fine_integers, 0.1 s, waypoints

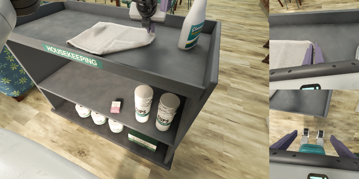R 372 21 1088, 0 0 -100, 0 -100 0, 128. L 745 236 885, 70 12 -71, 17 -99 0, 8. Camera 142 35 1139, 62 30 -72, 43 -90 0
37197,2118,108837,-31409,9,-12,12800,74478,23626,88517,-28358,-2372,-11752,768

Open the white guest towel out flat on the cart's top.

37198,2131,108828,-31409,7,-5,12800,75360,22938,89017,-28363,-2414,-11715,732
